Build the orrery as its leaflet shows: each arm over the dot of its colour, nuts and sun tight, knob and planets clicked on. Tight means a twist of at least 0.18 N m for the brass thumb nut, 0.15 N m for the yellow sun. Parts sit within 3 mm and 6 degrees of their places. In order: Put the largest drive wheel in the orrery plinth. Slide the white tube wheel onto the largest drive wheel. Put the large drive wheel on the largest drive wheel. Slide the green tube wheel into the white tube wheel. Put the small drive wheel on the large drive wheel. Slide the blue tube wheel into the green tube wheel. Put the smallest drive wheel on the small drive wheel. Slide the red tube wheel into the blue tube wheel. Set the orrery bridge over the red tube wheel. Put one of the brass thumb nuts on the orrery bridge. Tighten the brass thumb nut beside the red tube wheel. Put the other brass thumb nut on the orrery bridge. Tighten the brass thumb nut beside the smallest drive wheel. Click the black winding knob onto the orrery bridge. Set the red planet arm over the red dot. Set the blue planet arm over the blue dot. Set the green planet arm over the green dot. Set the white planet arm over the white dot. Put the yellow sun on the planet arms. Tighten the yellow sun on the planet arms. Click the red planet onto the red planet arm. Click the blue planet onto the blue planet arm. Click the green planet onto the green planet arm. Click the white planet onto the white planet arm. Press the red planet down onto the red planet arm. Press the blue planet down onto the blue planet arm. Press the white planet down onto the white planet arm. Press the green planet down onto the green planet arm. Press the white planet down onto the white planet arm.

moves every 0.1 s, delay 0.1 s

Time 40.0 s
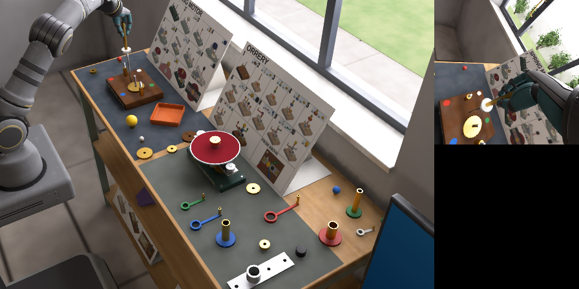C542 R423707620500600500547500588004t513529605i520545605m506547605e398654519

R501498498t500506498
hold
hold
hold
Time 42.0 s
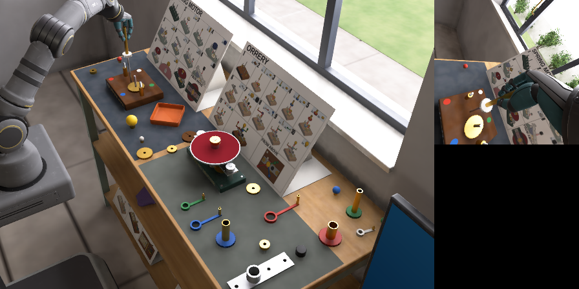C542 R424711620500600500547500588003t513530604i520545605m506547606e399654519

R500507499
R499515499
R499527499t501505498
R499535499e506508504
R500541499
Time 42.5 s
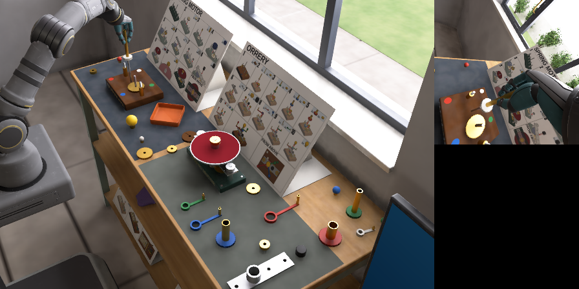C542 R423715620500600500547500588003t513530604i520545605m506547606e399655520

R501544499
R501544499
R500542499
R500535499
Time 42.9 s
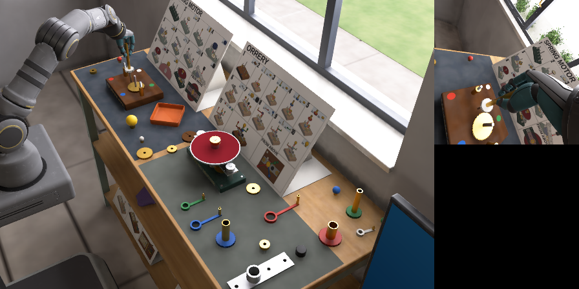C542 R423728620500600500547500588004t514529604i520545605m506546605e401658522

R500527499
R500515499
R500507499
hold
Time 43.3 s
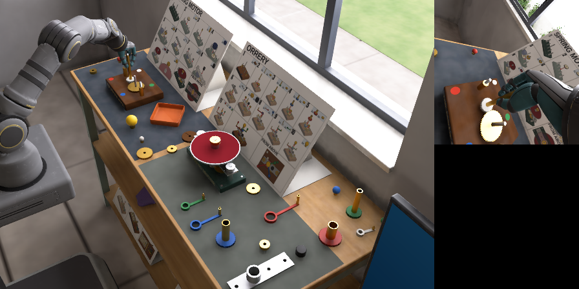C542 R423738620499600500547500588004t514529604i520545605m506546605e401661524

hold
hold
Rt499504499i499500500m499497499
Rt500501500i499500500m500499500
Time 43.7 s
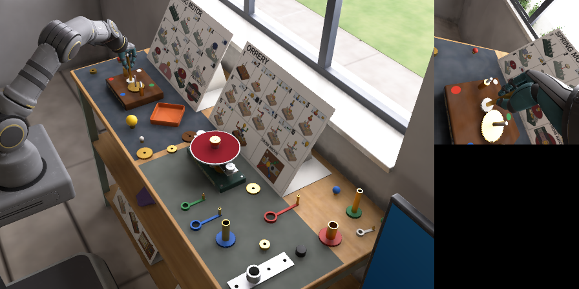C542 R423739620500600500547500588004t514529604i520545605m506546605e401661524

Rt500499500i500501500m500501500
Rt500499500i501501500
Rt500498500i501502500m500502500
Rt500498500i500503500m500503500
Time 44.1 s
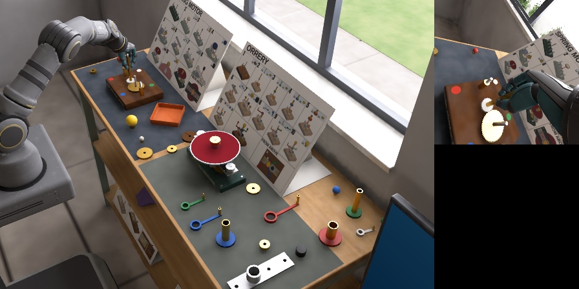C542 R423739620500600500547500588007t514528604i520547605m506548606e401661524

Rt500495500i500507500m500507500
Rt499497500i500507500
hold
hold
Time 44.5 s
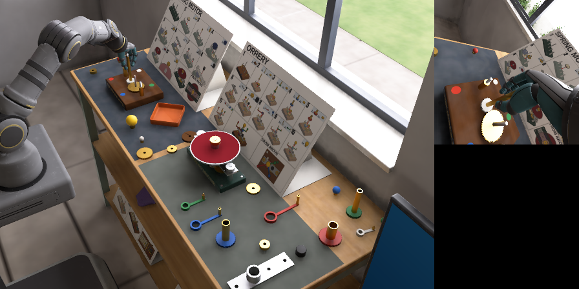C542 R423739620500600500547500588017t514524604i520553605m506554606e401661524

hold
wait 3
R501489500
R501479500
R501467499
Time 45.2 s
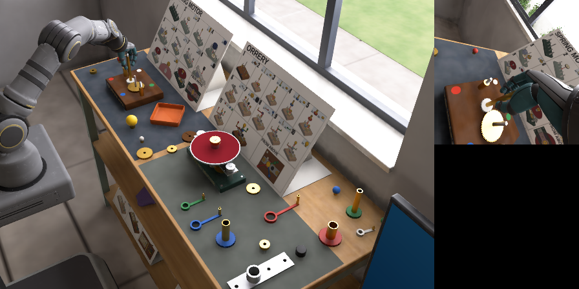C542 R423738620500600500547500588018t513524604i520555605m506555606e401661524

R501462499t500497500i500503500m500503500
R501462498t500492500i500508500m500508500
R501466496t500487500i500513500m500513500
R503473488500501500500t500483500i500516500m500516500
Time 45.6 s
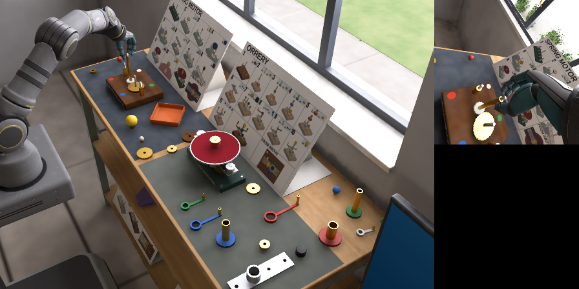C542 R423727620500600500547500588028t513519604i520560605m506560606e400658522

R505480479500503500500t500486500i500514500m500514500
R508490466500505500500t500491500
R511498455500507500500
R513507444499509500500
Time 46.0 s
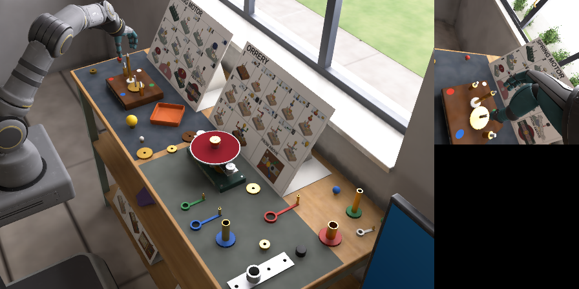C542 R425721613500600501549500587059t513504605i520576605m506576606e399652516

R515513437499511500500
R516518433499511501500e484476467
R517522432500512501500e483479470
R516525432500511501500e483483474
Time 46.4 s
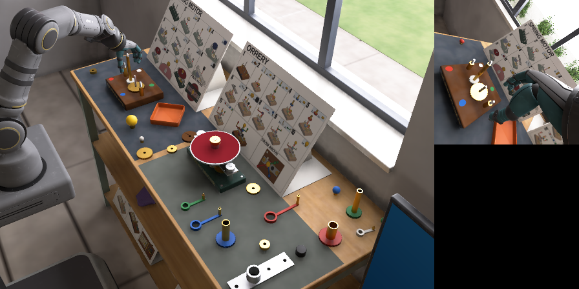C542 R430725594500600500559500581061t513503605i520576605m506576606e394643506

R516527432499511500500
R515528433499511500500
R515527435499511500500
R512523448500509500500
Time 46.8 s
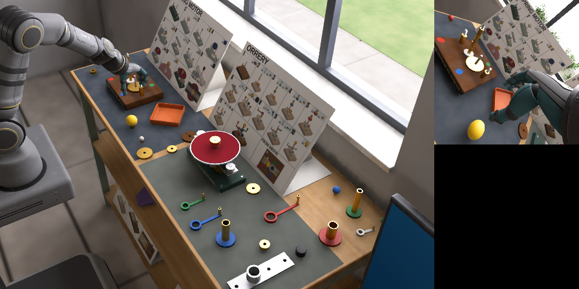C542 R434732575500600500567500574061t513503605i520576605m506576606e389638499

R509517461500506500500
R506513473500505500500
R506510478499504500500
R504511479499504501500e498500502
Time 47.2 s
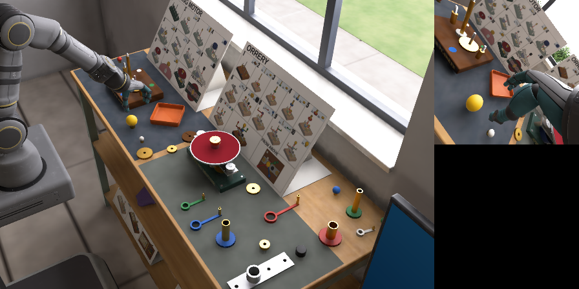C542 R438739560500600501574500568061t513503605i520576605m506576606e384637498

R505511478499503501500e508500491
R506514471500504500500
R509518463500506500500
R512521456501508499500
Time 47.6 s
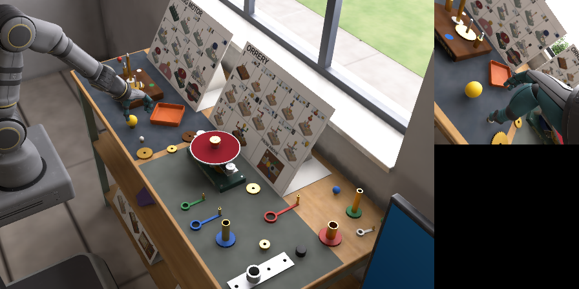C542 R439743552499600499576501565061t513503605i520576605m506576606e385637497

R513525450501509500500
R513527448501509500500
R511525453501507500500e528513463
R509520464500506500500e523513468
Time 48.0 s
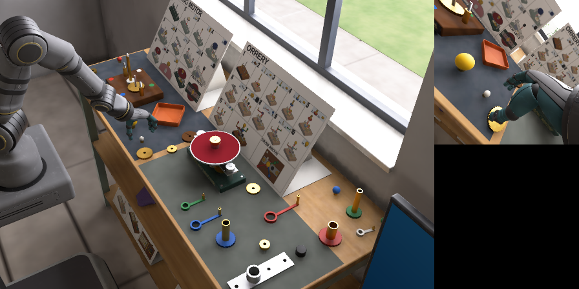C542 R443751537499600500582501557061t513503605i520576605m506576606e394639486

R505512478
R503506489
hold
hold
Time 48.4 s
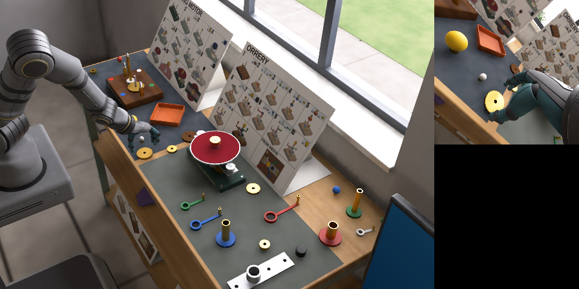C542 R444755529499600500584500554061t513503605i520576605m506576606e400642478

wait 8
R501501500
hold
hold
hold
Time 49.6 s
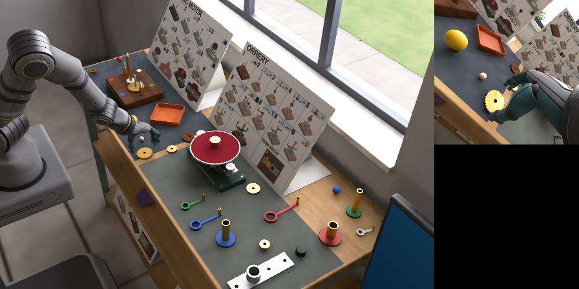C542 R445755529499600500584501554061t513503605i520576605m506576606e401642477

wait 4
R500506500
R499513501
R499518501
R500518500
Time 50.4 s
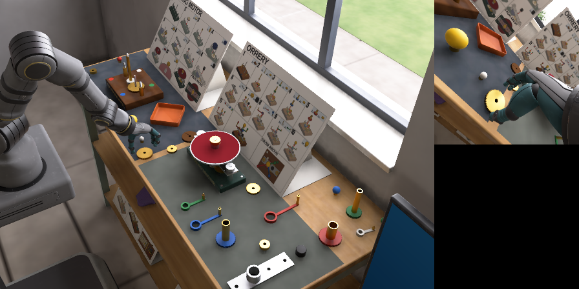C542 R445756529499600500584501554061t513503605i520576605m506576606e402644477

R500513500
hold
hold
hold
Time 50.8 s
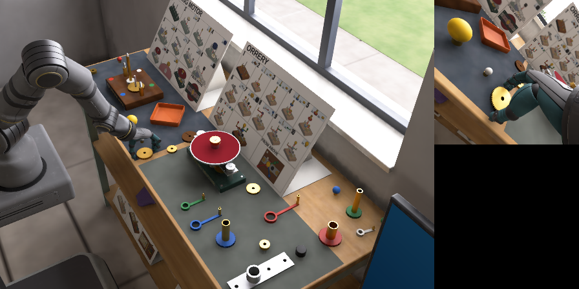C542 R445762529499600500584500554061t513503605i520576605m506576606e408648476

hold
Rt500503500i500497500m500497500
Rt500505500i500495500m500495500
Rt500505500
Rt500505500i500495500m500495500
R501500499500500500500t500504500i500495500m500495500
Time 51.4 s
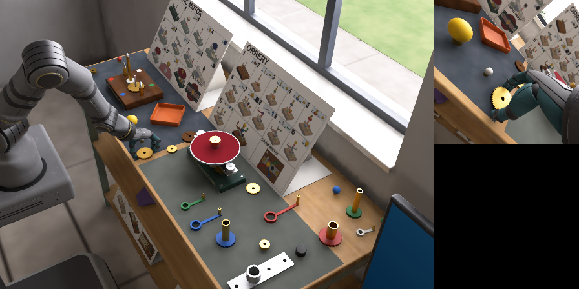C542 R444762529500600500584500554053t513507605i520572605m506573605e408648476

Rt500504500i500495500m500495500
Rt500504500i500495500m500495500
Rt500499500i499500500m500495500
R500500500m500495500
Rt500504500i499498500m500499500
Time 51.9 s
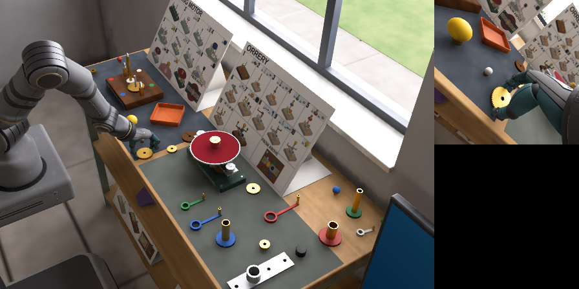C542 R445762529500600500584500554045t513510605i520567605m506568605e408648475

Rt500511499i500495499m500498499
Rt500516498i500492499m500495499
hold
Rt501515498i499492499m500493498e502502496
